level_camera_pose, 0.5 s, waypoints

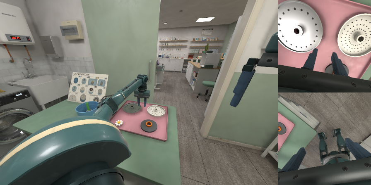R 241 96 123, 0 100 0, 59 0 -81, 110. L 22 388 623, -1 100 -1, 95 0 -31, 39. Base. Head 54 24. Camera 473, 0 41 91, 100 0 0
R560524281500600500559500419110 L505597406499600499595500469039 B500500500 E500500

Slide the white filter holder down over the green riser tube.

L532604407500600499595500469039
